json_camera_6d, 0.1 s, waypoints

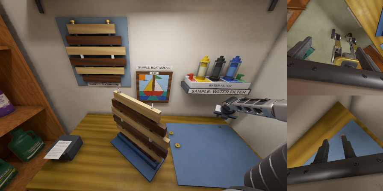R 541 148 690, 35 50 79, 82 24 -52, 33. L -340 99 98, 0 88 48, 85 -26 47, 110. Base. Head -32 29. Camera 579, 0 -88 -48
{"right": {"position": [0.541, 0.148, 0.690], "rotation": [0.449, -0.833, 0.322, 0.821, 0.243, -0.517], "gripper": 0.033}, "left": {"position": [-0.340, 0.099, 0.098], "rotation": [-0.532, -0.406, 0.743, 0.847, -0.256, 0.466], "gripper": 0.110}, "base": [0.000, 0.000, 0.000], "head": [-0.560, 0.500]}

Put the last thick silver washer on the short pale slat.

{"right": {"position": [0.581, 0.200, 0.732], "rotation": [0.516, -0.822, 0.241, 0.760, 0.310, -0.572], "gripper": 0.033}, "left": {"position": [-0.340, 0.099, 0.098], "rotation": [-0.532, -0.406, 0.743, 0.847, -0.255, 0.466], "gripper": 0.110}, "base": [0.000, 0.000, 0.001], "head": [-0.564, 0.508]}
